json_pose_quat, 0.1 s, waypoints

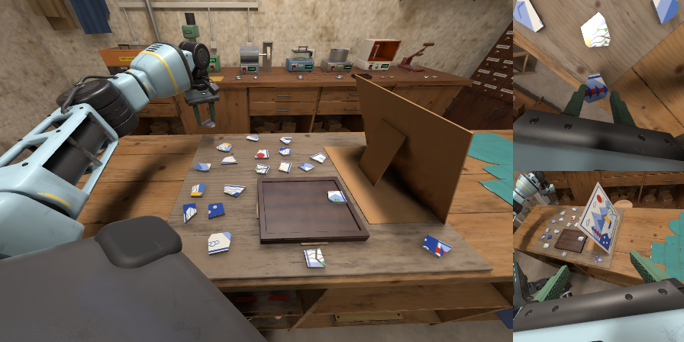R 551 -343 417, 32 69 -65, 91 -42 -1, 110. L 585 587 100, 0 3 -100, -94 33 1, 44. Base. Head 38 41. Camera 214 52 388, 59 46 -66, 62 -79 0
{"right": {"position": [0.551, -0.343, 0.417], "rotation": [0.229, -0.766, -0.486, -0.353], "gripper": 0.110}, "left": {"position": [0.585, 0.587, 0.100], "rotation": [0.008, -0.578, 0.816, 0.012], "gripper": 0.044}, "base": [0.000, 0.000, 0.000], "head": [0.662, 0.720]}

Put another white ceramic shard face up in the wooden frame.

{"right": {"position": [0.550, -0.343, 0.417], "rotation": [0.228, -0.766, -0.486, -0.354]}, "left": {"rotation": [0.004, -0.578, 0.816, 0.006], "gripper": 0.034}, "base": [-0.021, 0.009, 0.161], "head": [0.657, 0.720]}
